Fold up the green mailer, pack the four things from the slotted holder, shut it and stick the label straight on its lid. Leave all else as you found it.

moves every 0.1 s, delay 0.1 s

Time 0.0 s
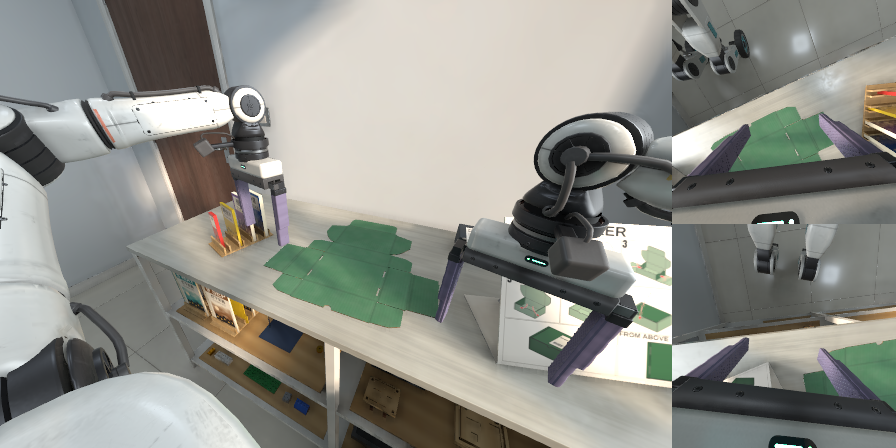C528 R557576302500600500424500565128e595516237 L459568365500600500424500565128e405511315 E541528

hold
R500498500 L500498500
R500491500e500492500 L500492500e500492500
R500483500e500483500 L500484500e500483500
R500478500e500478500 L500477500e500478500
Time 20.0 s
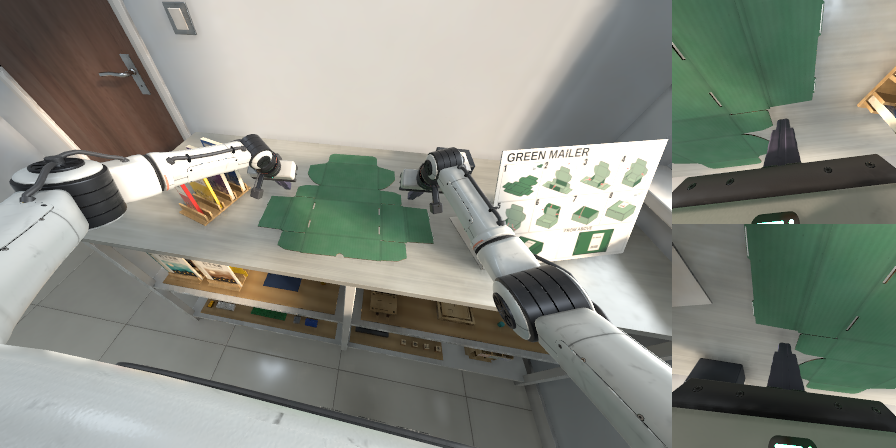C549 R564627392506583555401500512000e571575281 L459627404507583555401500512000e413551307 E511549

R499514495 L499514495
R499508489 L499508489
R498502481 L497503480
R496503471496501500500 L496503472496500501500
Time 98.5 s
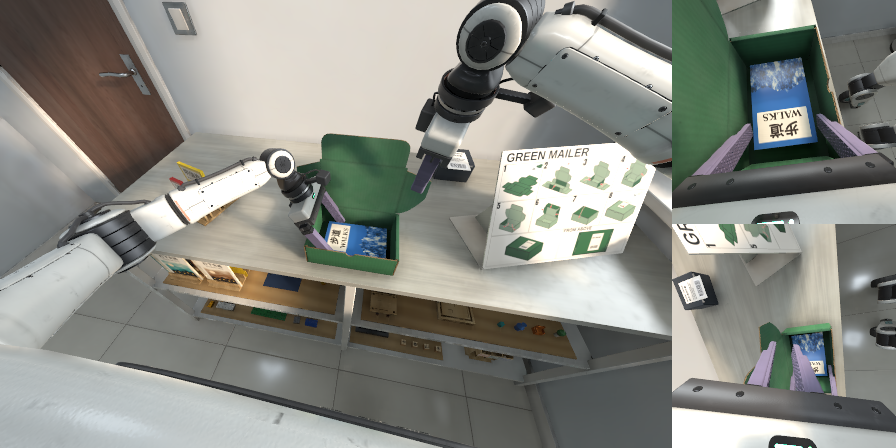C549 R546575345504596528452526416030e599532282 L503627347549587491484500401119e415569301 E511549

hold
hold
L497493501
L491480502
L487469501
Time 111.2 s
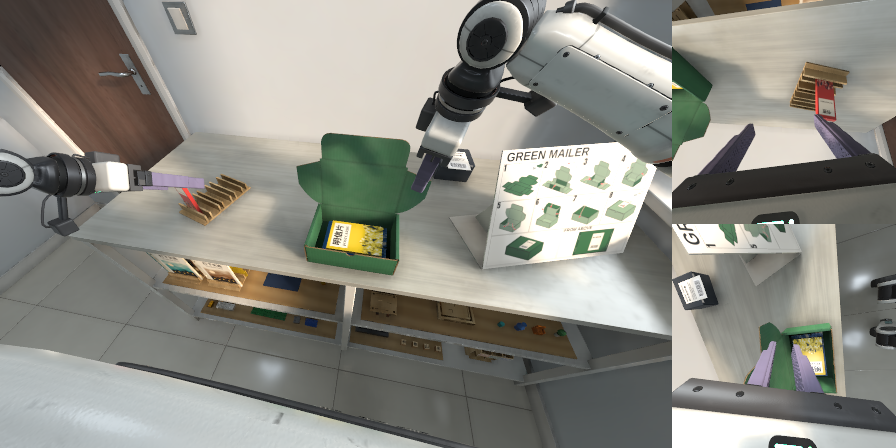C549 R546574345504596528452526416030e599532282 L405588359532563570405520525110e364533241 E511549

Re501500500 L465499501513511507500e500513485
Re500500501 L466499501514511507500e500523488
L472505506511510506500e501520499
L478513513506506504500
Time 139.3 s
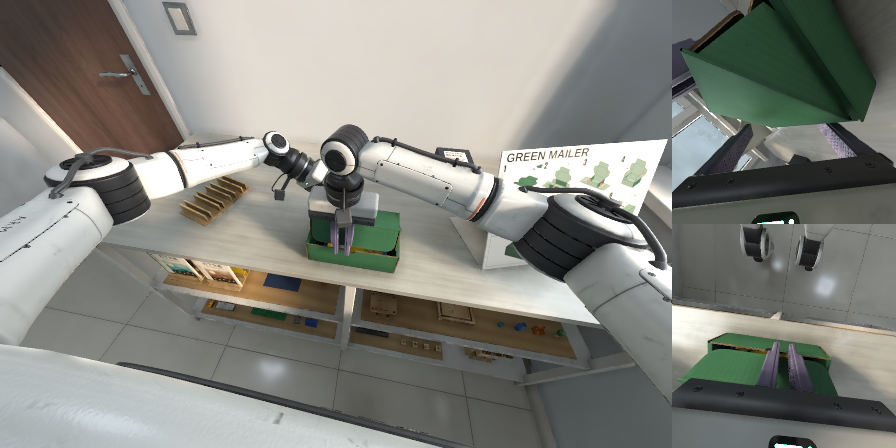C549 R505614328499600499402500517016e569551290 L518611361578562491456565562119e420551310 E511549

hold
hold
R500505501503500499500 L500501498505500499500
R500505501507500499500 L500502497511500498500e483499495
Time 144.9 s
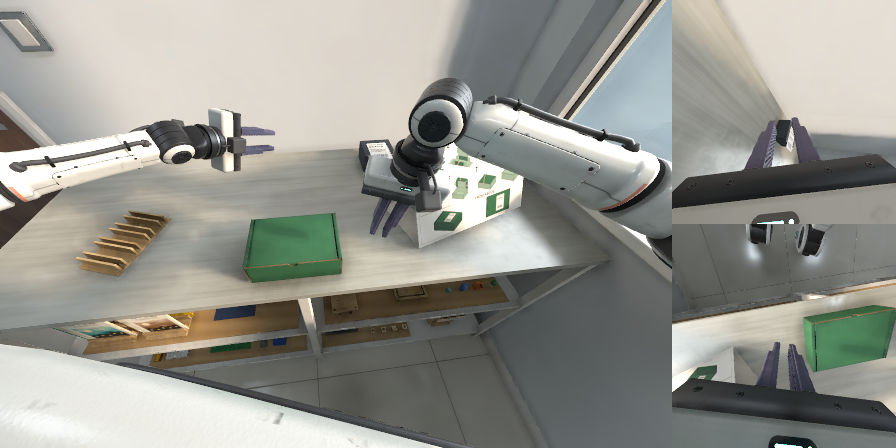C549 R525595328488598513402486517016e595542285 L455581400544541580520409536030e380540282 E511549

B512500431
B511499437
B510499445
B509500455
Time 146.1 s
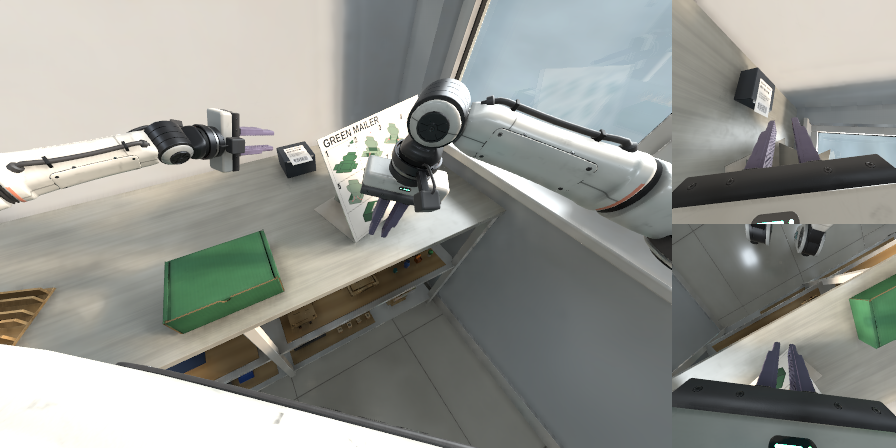C549 R524595328488598513402486517016e597542283 L454581400544541580520409536030e382540286 E511549

L500500500
hold
hold
L505521507
L511541514500501500500
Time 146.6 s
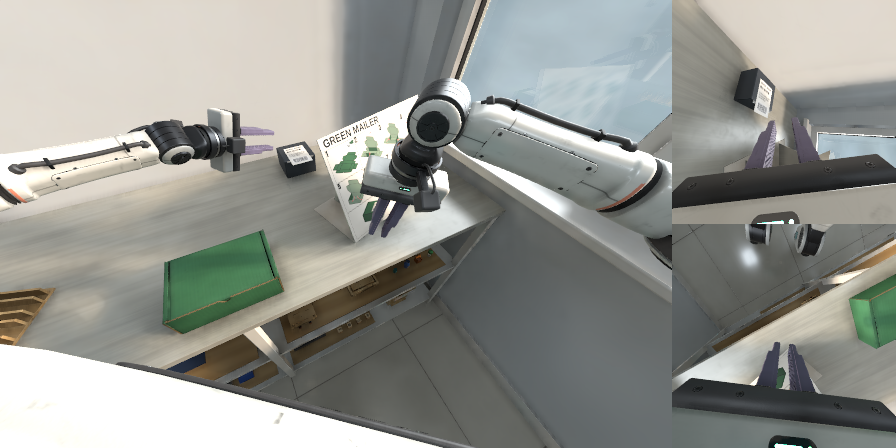C549 R524595328488598513402486517016e597542283 L454581400543541580519409536030e382541286 E511549

L513549516
L512546516
L513538519
L512528521
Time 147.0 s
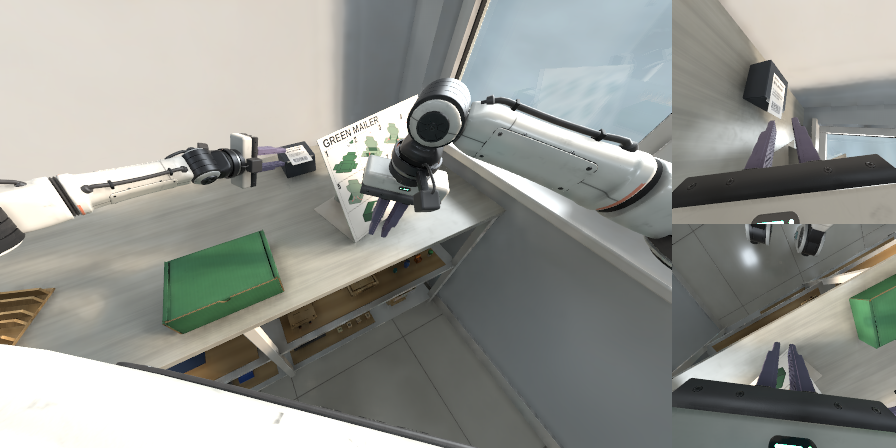C549 R524595328488598513402486517016e597542283 L460600407545541580520409536030e390551292 E511549

L509516515
L504507508
L501502503500500500500
hold
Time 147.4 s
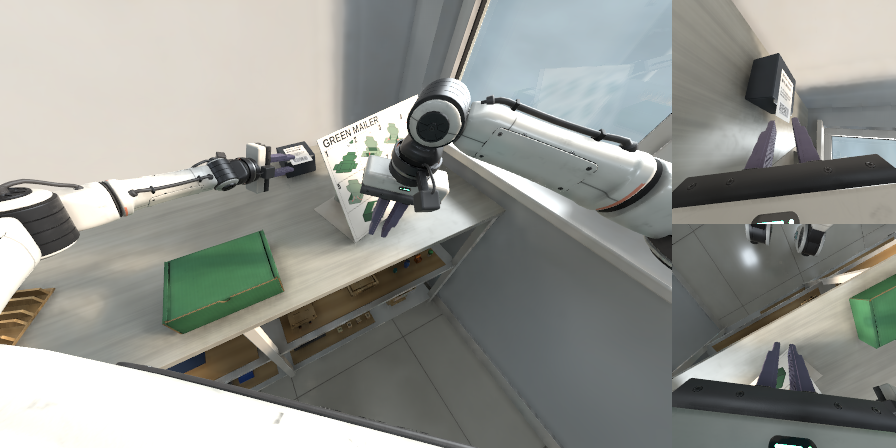C549 R524595328488598513402486517016e597542283 L464609413544541580520409536030e398556298 E511549

hold
hold
L501513510
L503523520500499500500
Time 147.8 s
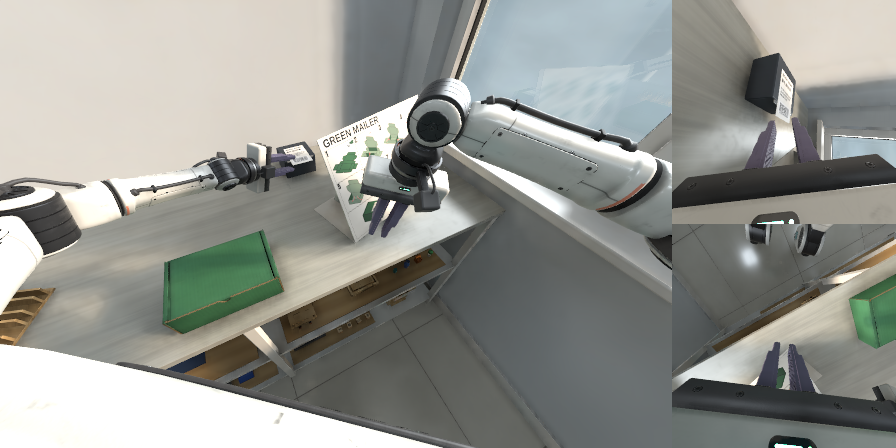C549 R524595328488598513402486517016e597542283 L464609414545541580519409536030e399555298 E511549

L507516521
L508504517
L507499513
L505499510
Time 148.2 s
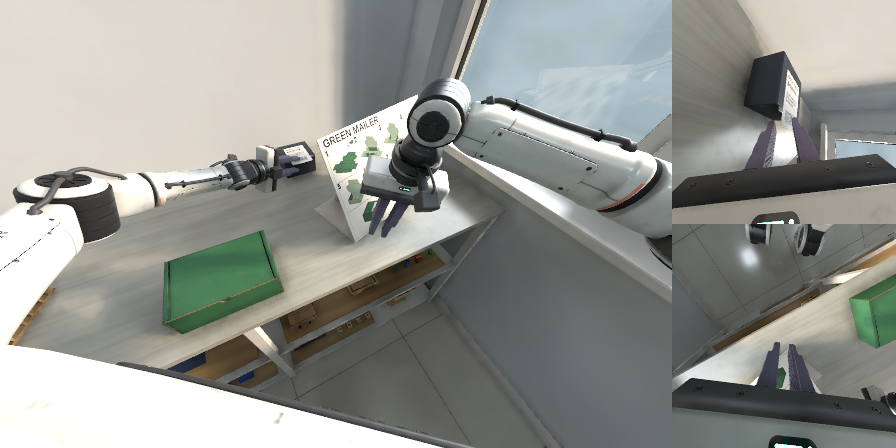C549 R524595328488598513402486517016e597542283 L466615422544540580519409536030e410555305 E511549

L502499506
hold
hold
hold
L500501500500500500470
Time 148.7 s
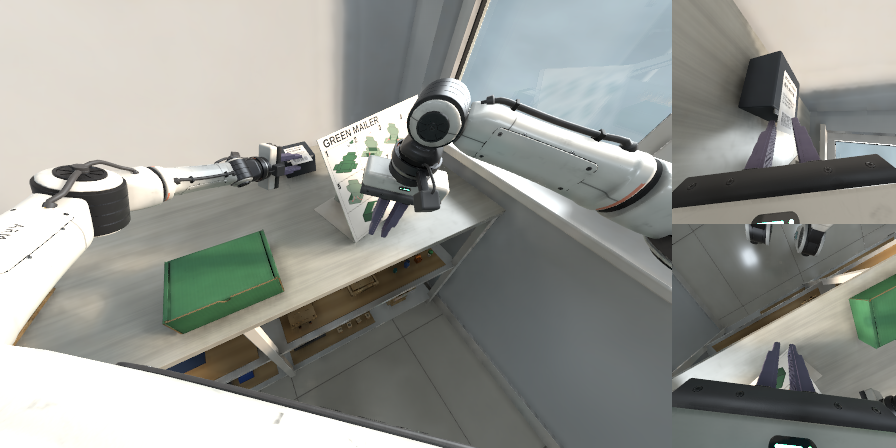C549 R524595328488598513402486517016e597542283 L467615424544541580519409536030e414554307 E511549

hold
hold
hold
hold
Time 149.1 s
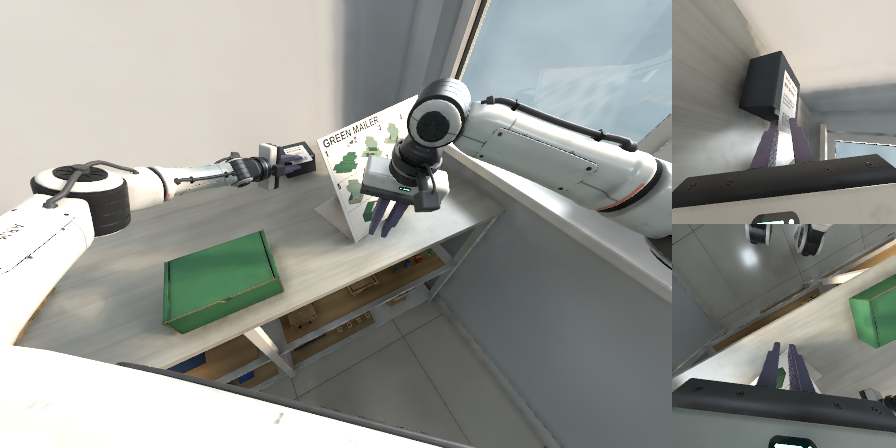C549 R524595328488598513402486517016e597542283 L467615424544541580519409536011e414554307 E511549

hold
hold
hold
hold
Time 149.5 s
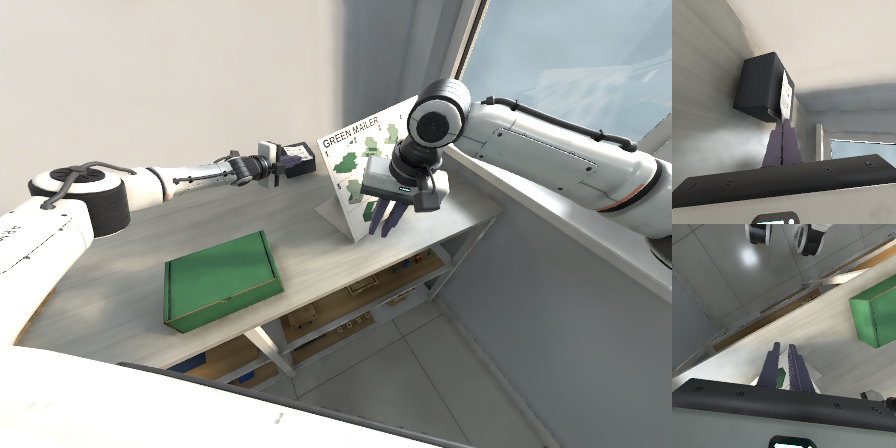C549 R524595328488598513402486517016e597542284 L468612425545538581518408534001e414554307 E511549

hold
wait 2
L499510498
L499505498497499502500
L500498497
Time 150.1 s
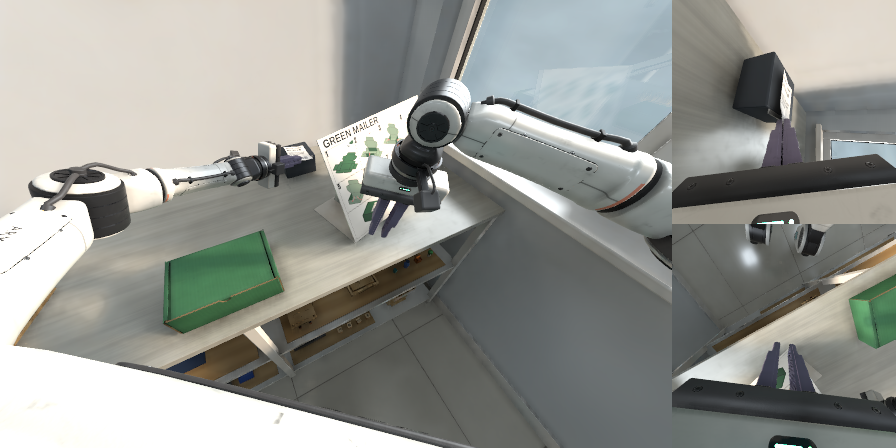C549 R524595328488598513402486517016e597542284 L468612425545538581518407533000e413555307 E511549

L501488494
L501477491
L493471483
L484471473
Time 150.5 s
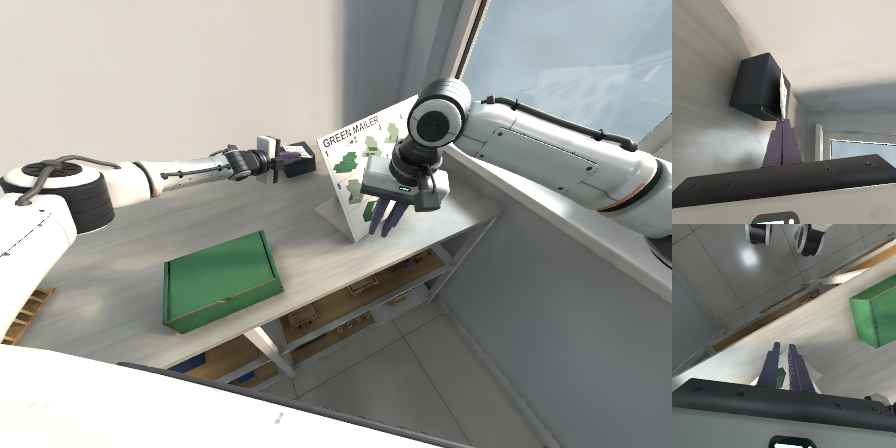C549 R524595328488598513402486517016e597542283 L468606423544540581519408535000e409550306 E511549

L479470468
L480470468
L485478475
L490486484
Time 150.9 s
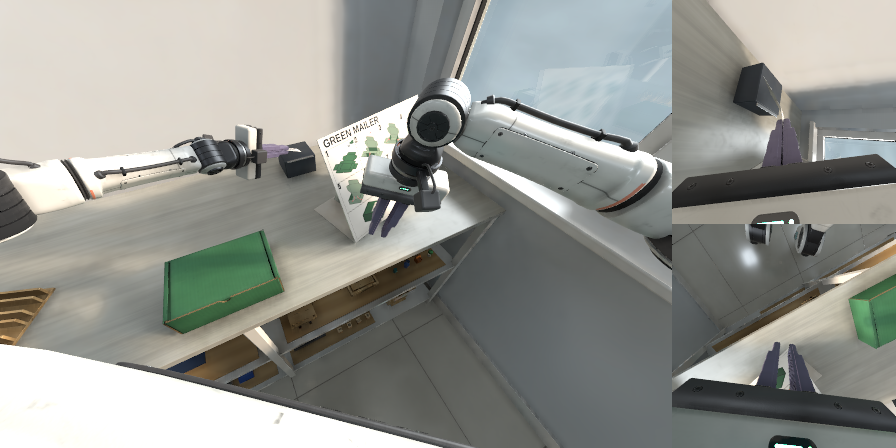C549 R524595328488598513402486517016e597542283 L460593410543541581519409536000e391545295 E511549

L495495492
hold
hold
hold
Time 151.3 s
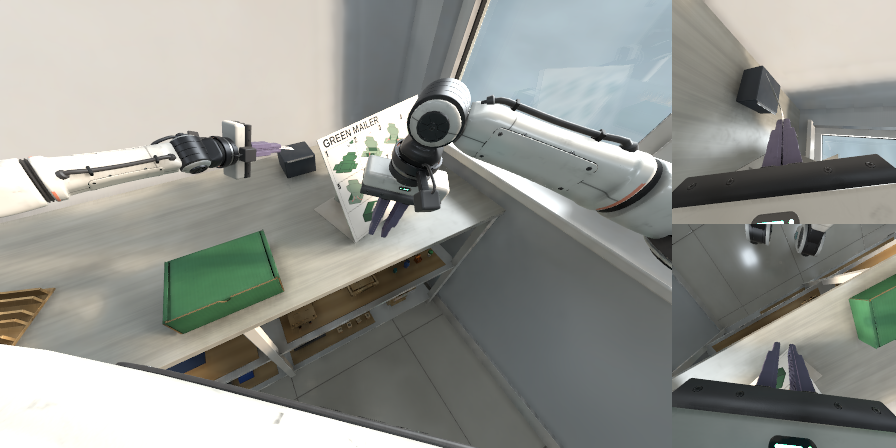C549 R524595328488598513402486517016e597542283 L457590405543541580519409536000e387542291 E511549

hold
B500500501
B500500507
B500500518
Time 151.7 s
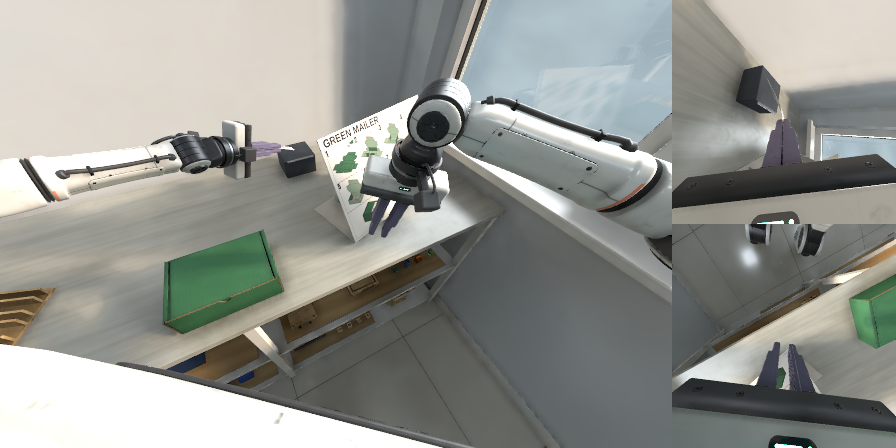C549 R524595328488598513402486517016e597542283 L457590405544541580519409536000e387542291 E511549

B500500531
R499500500 L498500500 B500500543
B500500553
R499500500 L498500499 B500500562
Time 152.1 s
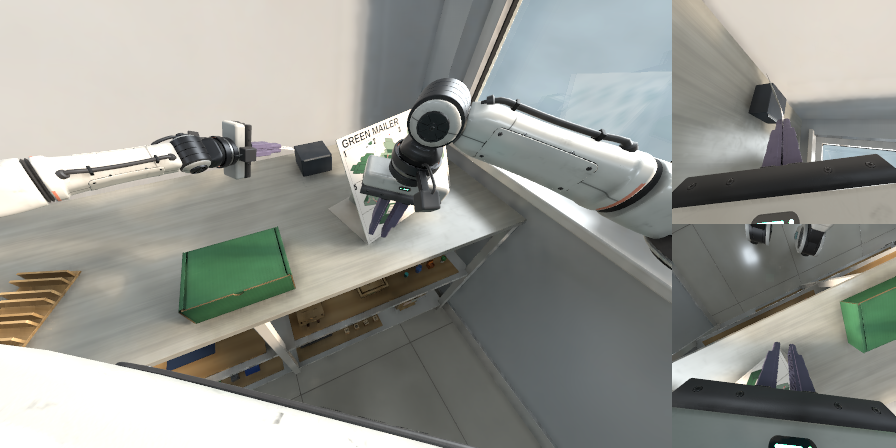C549 R524595328488598513402486517016e597542283 L457590405543541580519409536000e387542291 E511549

R499500500 B500500568
B500500571
L500500500 B500500573
R500500500 B500500572
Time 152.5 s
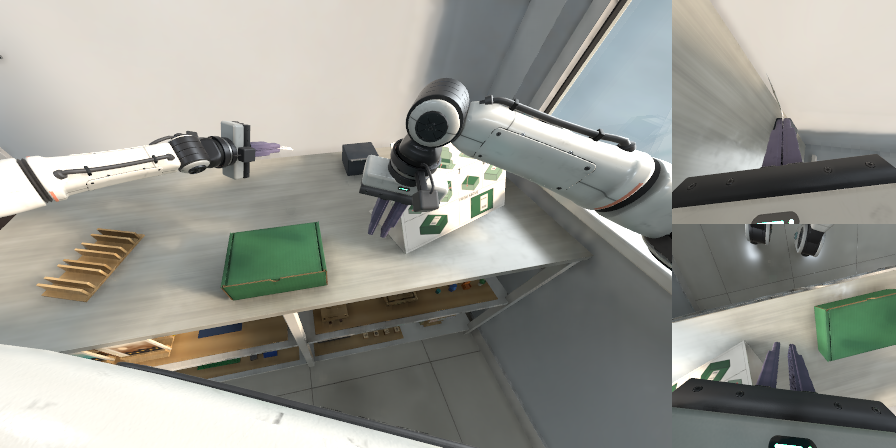C549 R524595328488599512402486517016e596542283 L456590405544541580519409536000e386542291 E511549

B500500569
B500500564
B500500556
L501500500 B500500546
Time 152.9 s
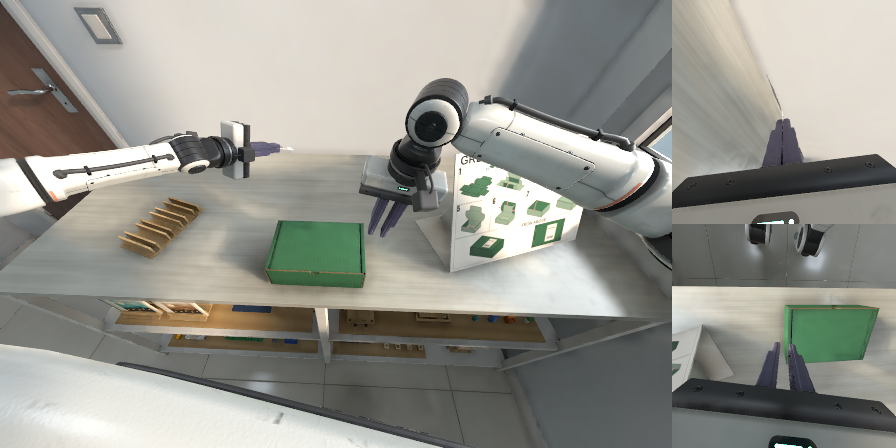C549 R524595328488599512402486517016e596542284 L456590405544541580519409536000e386542291 E511549

R501500500 B500500535
L502500501 B500500523
R501500500 B500500510
R501500500 L502500500
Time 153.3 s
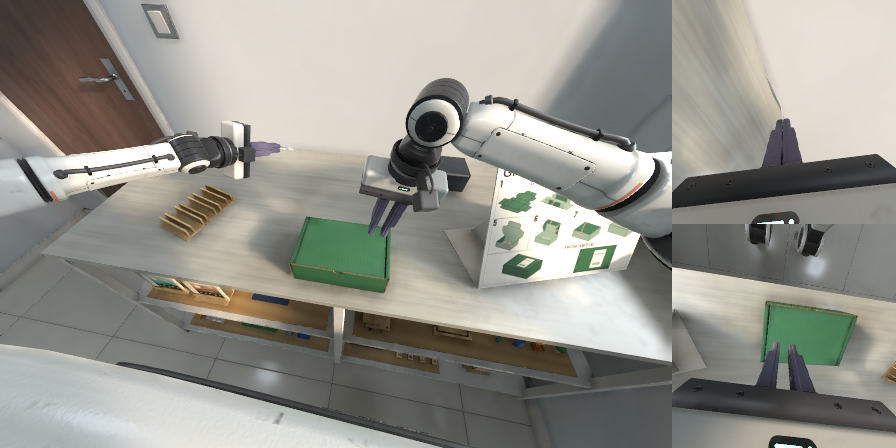C549 R524595328488599513402486517016e597542283 L457590405544541580519409536000e387542291 E511549

hold
hold
R500500500
hold
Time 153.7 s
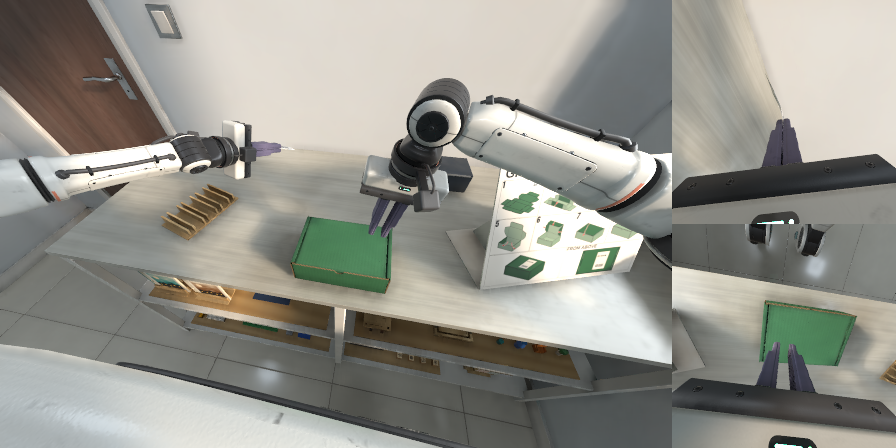C549 R524595328488598513402486517016e597542283 L457590405544541580519409536000e387542291 E511549

hold
R505499520499500504500 L516501475501506497500
R510499537498501507500 L531502450502511494500
R508499529499501505500 L535501443503513493500
R503499513500500502500 L536501442503514493500
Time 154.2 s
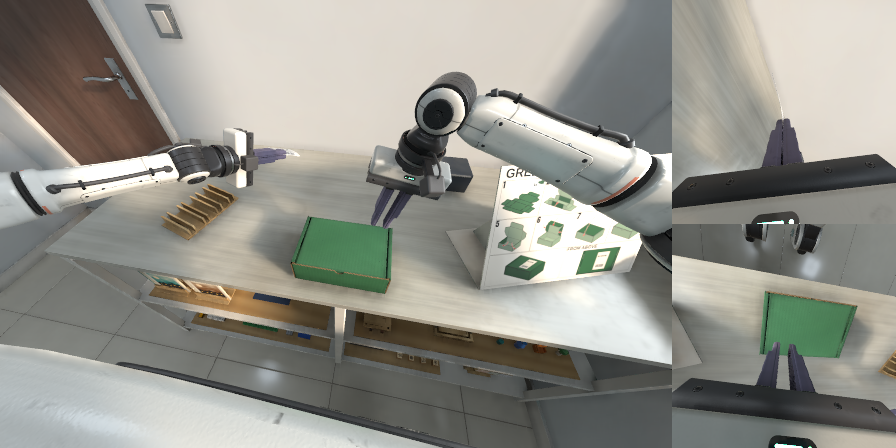C549 R526595336483598511403481518016e596543284 L464590394552537577518407533000e383546286 E511549

R500500504 L536501441503514492500
L536502441503514492500
L536504441503514493500
L536507441503514493500
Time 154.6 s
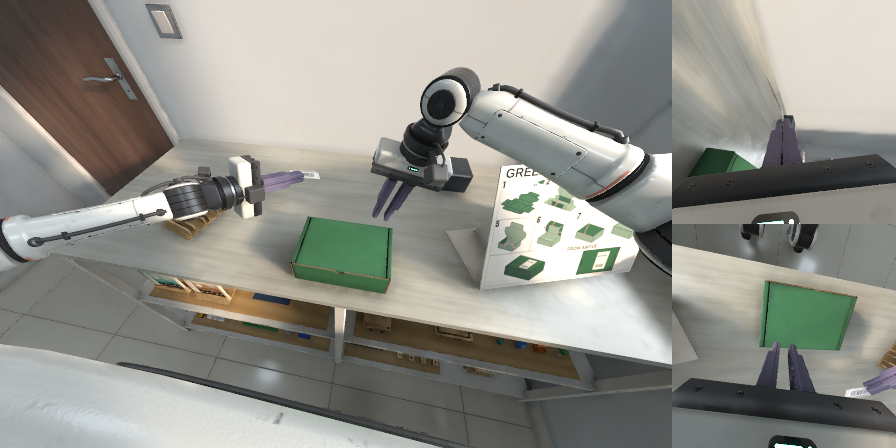C549 R527595340481598511404479518016e595543284 L480591368570527566514404525000e378555276 E511549

L535508441503514492500
L534509442503513492500
L533509443503513493500
L530507449503512494500
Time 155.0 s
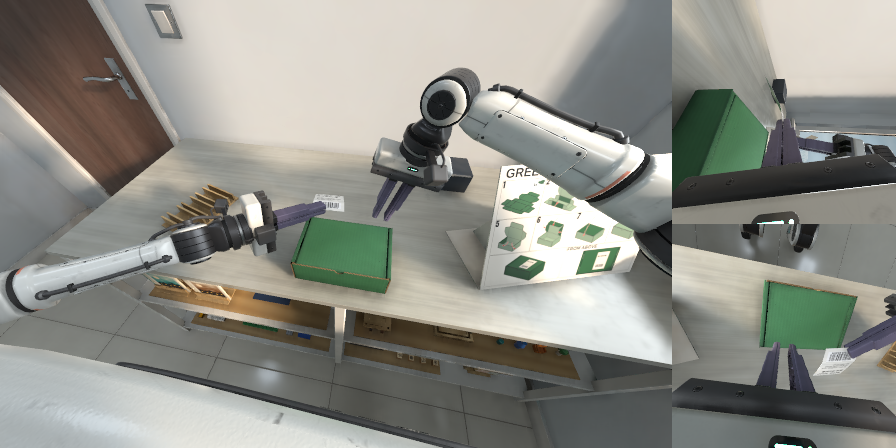C549 R527595340481598511404480518016e595543284 L496594342585516551507402519000e378568266 E511549

L519505467502508496500
L508503485500504498500
L502501496
hold
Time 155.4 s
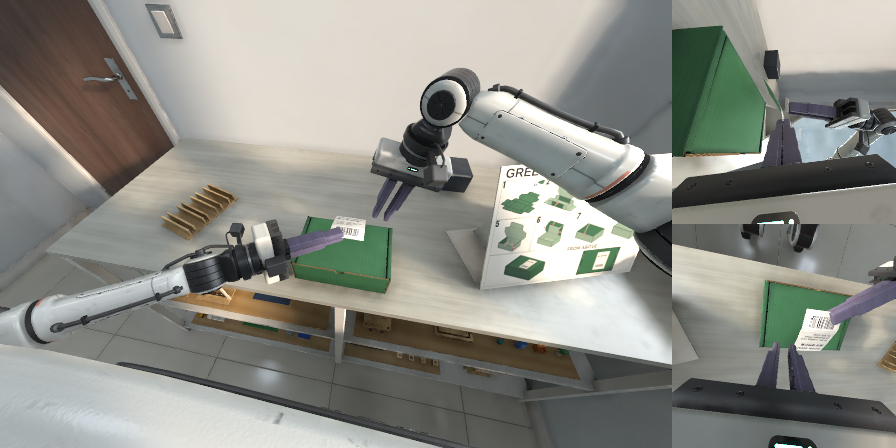C549 R527595340481598511404480518016e595543284 L505596327591509541503401515000e380575262 E511549

hold
hold
hold
L500500501
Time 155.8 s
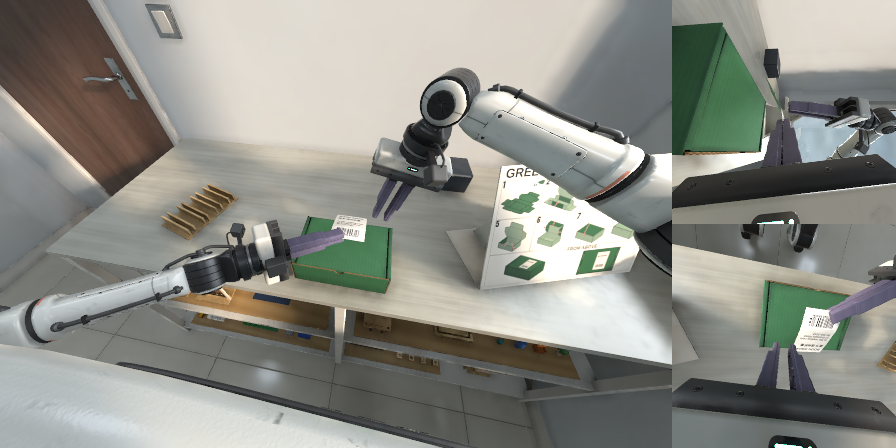C549 R527595340481598511404480518016e595543284 L505596327591509540503401515000e380575262 E511549

hold
hold
hold
R479504505 L499510498
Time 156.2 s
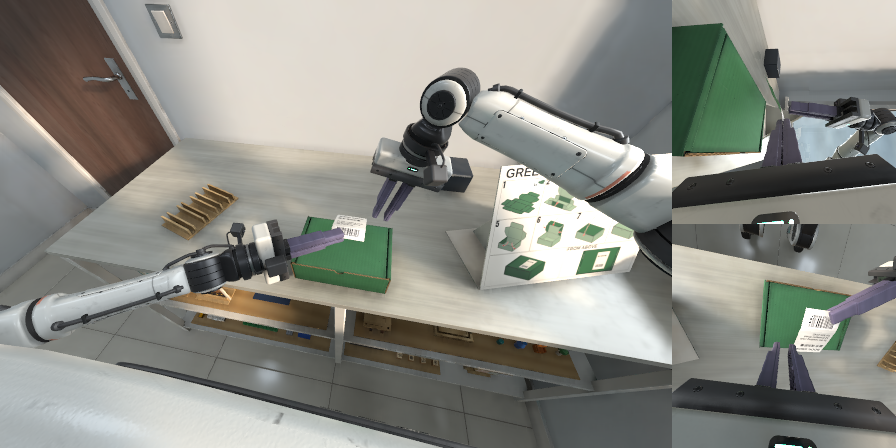C549 R527595340481598511404480518016e595543284 L505596327591509540503401516000e380575262 E511549

R458508509500500501500 L499521495499500500500
R454509510 L498525494497499500500
R462511508500499500500 L499522494497499500500
R479526504e482508504 L500517496498500500500
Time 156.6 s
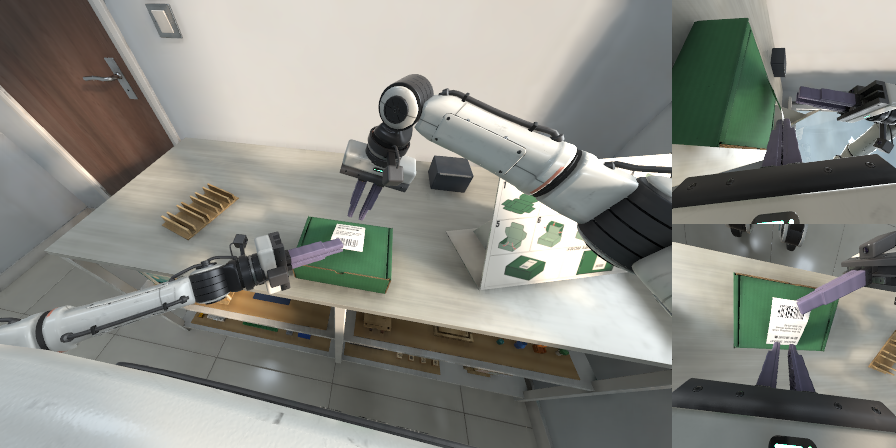C549 R511598343481598510404479518016e584544289 L504605325591510541503402518000e382578259 E511549

R493540501 L500512497498500501500
R500534500
R501521499
R501511499 L499500500
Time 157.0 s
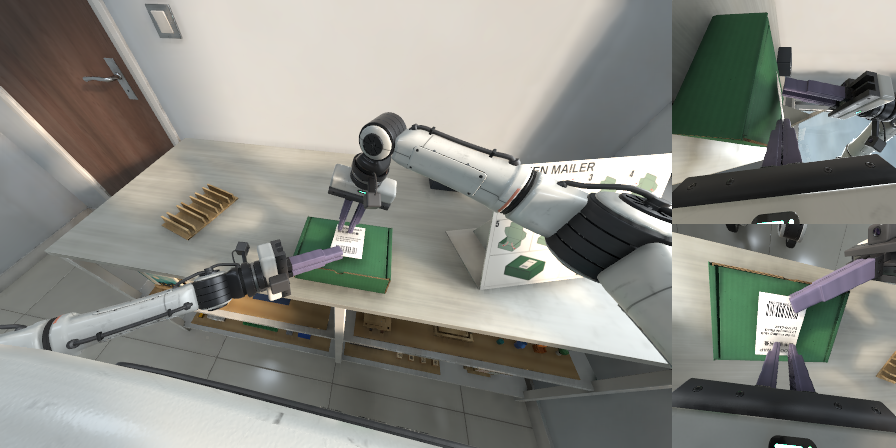C549 R507612344481598510404479517016e578549289 L504609324591512541504402520000e382580258 E511549

R500507500
hold
hold
L500499500500500500512
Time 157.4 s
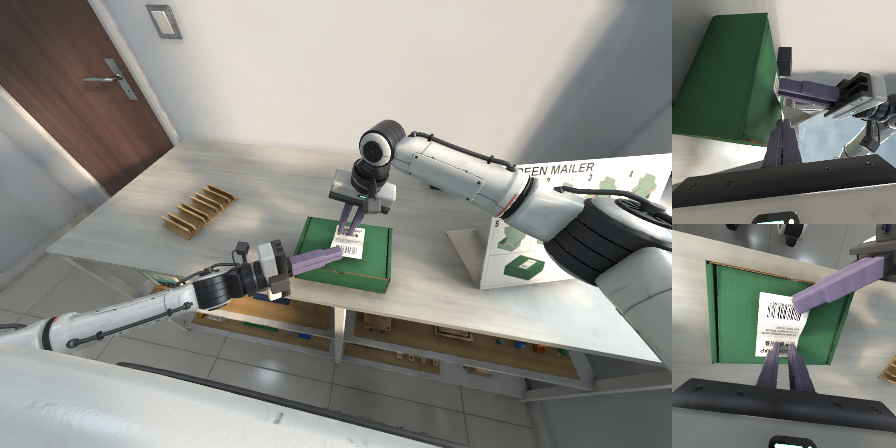C549 R508614344481598511404479517016e578551289 L504609324591512540504402520000e382580258 E511549

L500498500
L500498500
L498498499
L488498495
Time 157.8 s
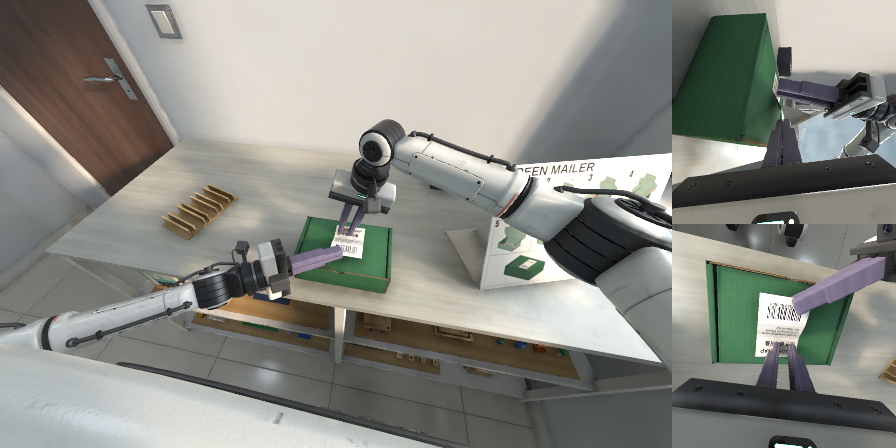C549 R508613344481598510404479517016e578551289 L504608324591512540504402520008e382580258 E511549

L477497492
L466491495
R501503499 L458487502
R501496499 L454486505
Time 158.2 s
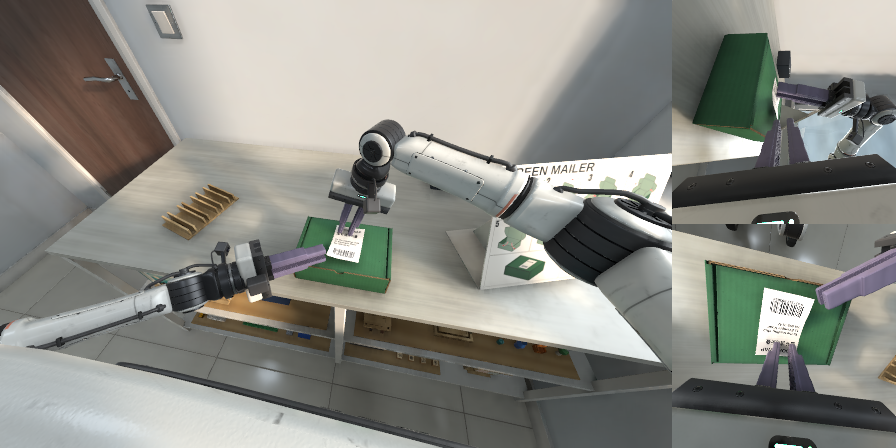C549 R507613344481598511404479517015e578551289 L492606322591512541504402520012e376573253 E511549

R500489495 L456486506
R497490483 L473490504
R495498473 L491496502
R496509479
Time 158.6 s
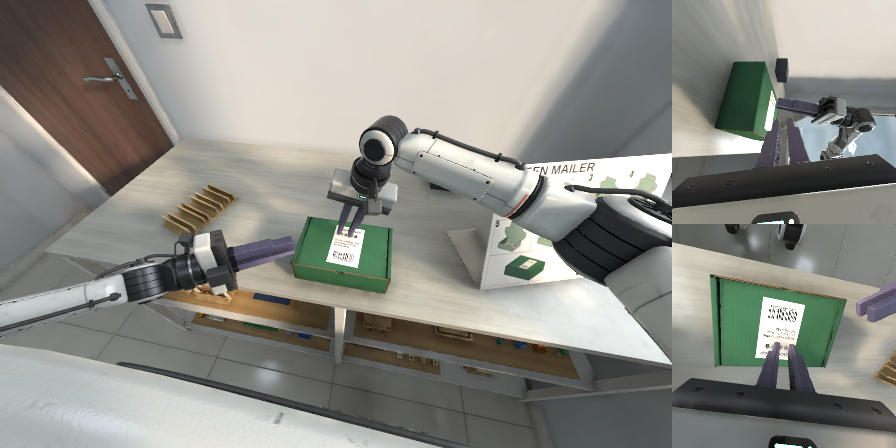C549 R507610338481598511404479517016e580550289 L478601323591512540504402520012e369557250 E511549

R498512490
R499501496
R499489495e503491501
R497491484
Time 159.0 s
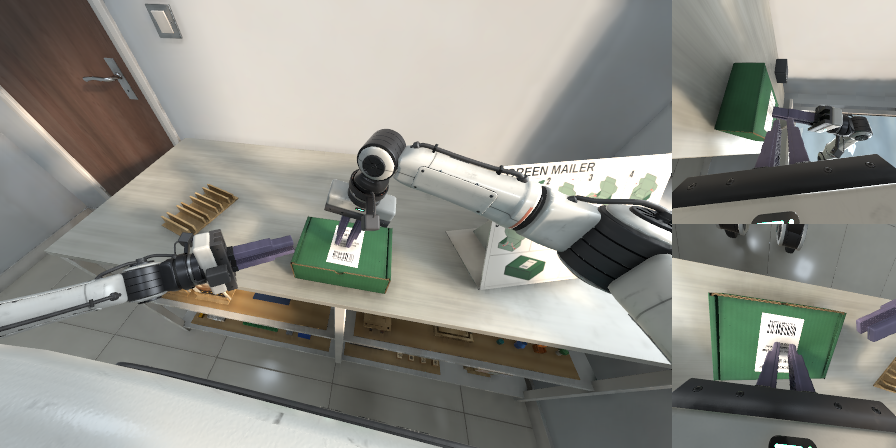C549 R506612334480597511404479517016e583552287 L477601324591512540504402520012e369558250 E511549

R495499473
R496508478
R499513491
R500510498
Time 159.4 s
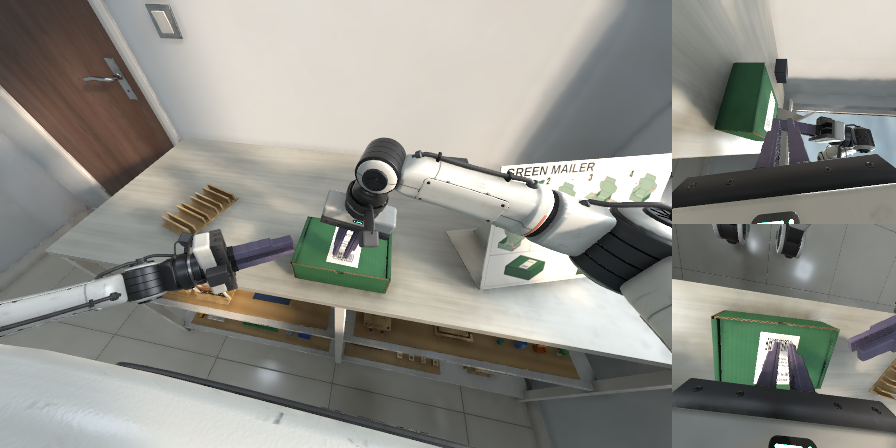C549 R504613325481598511404479517016e585552287 L477601324591512540504402520012e369558250 E511549

hold
R500502500
hold
R500499500500500500524 L499499501500500500528
R500486500 L491494502e497486503
R503471499 L482490503e494474504
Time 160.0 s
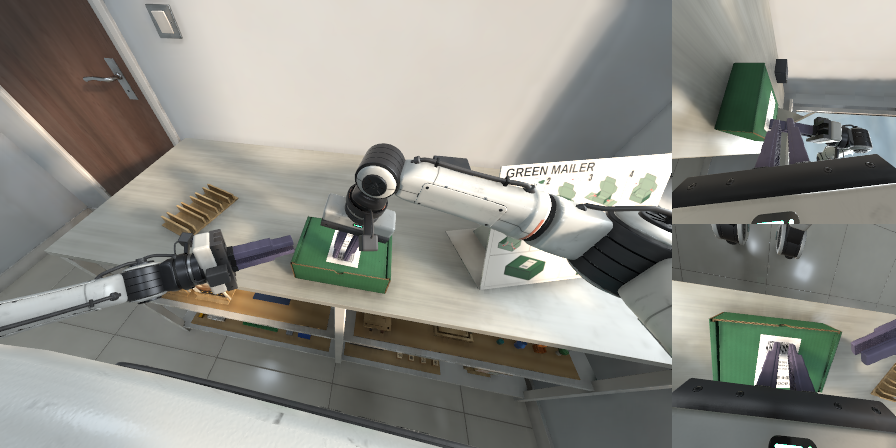C549 R504614325481598511404479517016e585553286 L477601324591512541504402520012e369557250 E511549

R520471495501500502500 L478488503e495469506
R539480490503501503500 L479488504e497468509
R547483488503501504500 L487491503e499474509
R548484487503500504500 L493495502e500486506
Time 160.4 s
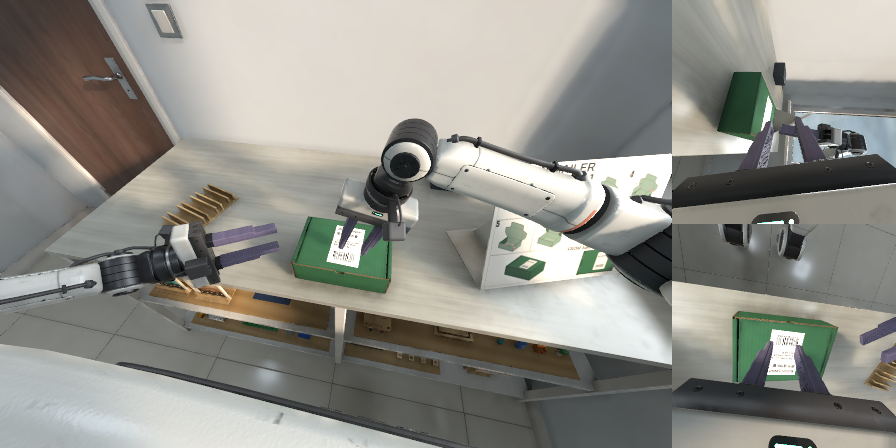C549 R513603323478597513404476517040e596549283 L468596325591512540504402520040e367544253 E511549

R547484487503500504500 Le500495503
R544485488503501503500 L499499500
R530490492
R513496497500500501500
